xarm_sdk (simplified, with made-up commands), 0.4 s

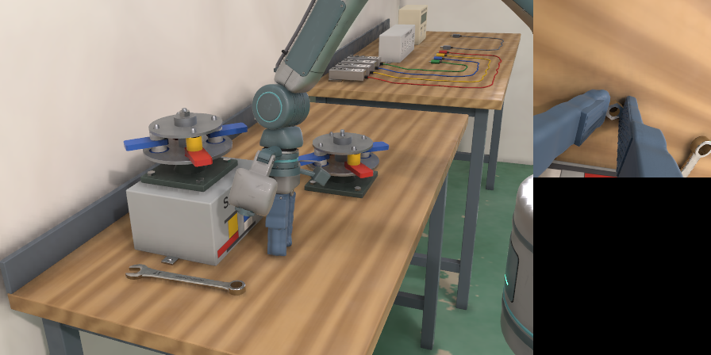R 544 149 12, -3 21 -98, -13 97 21, 15. Camera 175 982 530, 39 -84 -39, -91 -40 -4
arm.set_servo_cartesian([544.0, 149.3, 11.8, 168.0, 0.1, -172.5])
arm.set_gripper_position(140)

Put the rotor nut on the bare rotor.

arm.set_servo_cartesian([544.3, 141.6, 31.0, 168.2, 0.6, -172.0])
arm.set_gripper_position(94)
